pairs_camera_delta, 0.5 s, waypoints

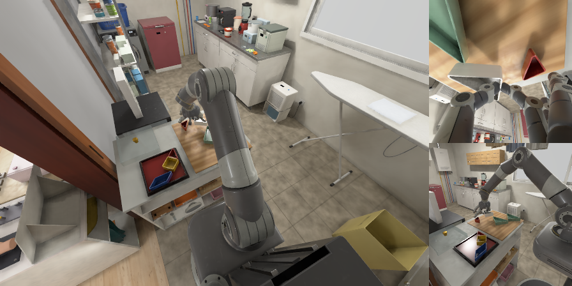R -140 -176 1050, 4 21 98, -100 -5 6, 0, tips 0 -12 175, 30 104 173, 0 8 177, -30 101 173. Base. Camera 814, 0 -62 -78

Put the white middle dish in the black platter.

position x=-15 y=+90 z=-79 rotation rx=-0.1 ry=-22.2 rz=-28.3 grip=+1 thumb thumb_x=+0 thumb_y=+23 thumb_z=-12 index index_x=+0 index_y=-5 index_z=+2 middle middle_x=+0 middle_y=-38 middle_z=-24 ring ring_x=+0 ring_y=-6 ring_z=+3 | base forward=+0 left=+0 turn_left=+0.0
